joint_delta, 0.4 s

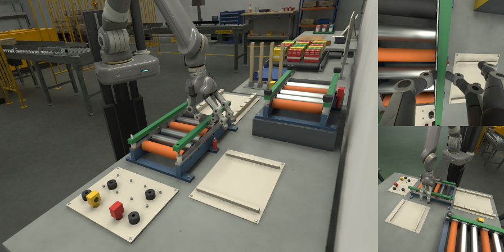R joints -12 33 9 113 -15 31 -13, 558 186 129, 11 7 -99, 85 51 13, 13, tips 0 -19 175, 30 94 176, 0 17 177, -30 94 177. Torso joints 875. Base. Camera 1299 -231 538, -81 38 -45, 46 89 -8

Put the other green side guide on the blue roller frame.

R499510498499501489504487t500522490i500500500m500468485r500500500
